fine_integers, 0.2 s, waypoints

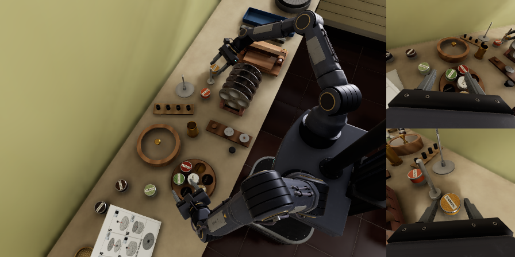R 634 -330 39, 46 64 -61, 81 -59 0, 65. L 458 341 160, 72 -42 -55, -50 -87 0, 70. Base. Camera 270 485 1138, 25 -36 -90, -88 -46 -6
63427,-33046,3894,-22373,-11342,-10941,6475,45793,34051,16011,24749,-6623,13391,6971,0,0,0

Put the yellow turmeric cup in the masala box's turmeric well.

63428,-33003,3877,-22368,-11338,-10939,4275,45825,34050,15996,24748,-6624,13391,6970,-4,11,3
